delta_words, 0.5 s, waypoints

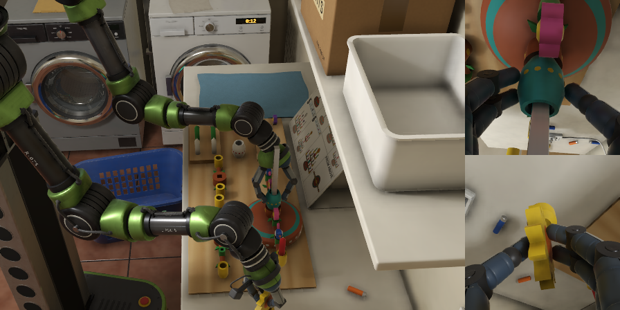R 72 1061 722, 11 99 11, -71 0 71, 11, tips 0 -15 145, 12 12 146, -12 14 146. L 112 1101 1085, 1 93 -38, 100 1 7, 41, tips 0 29 145, 12 -29 147, -12 -28 147. Base. Camera 1233, 0 66 75, 100 0 0

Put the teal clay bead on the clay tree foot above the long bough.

R right 0 close 11t500520492i500484493m500480490 L up 20 away 10 open 22t500512501i500489500m500489500 B500500500
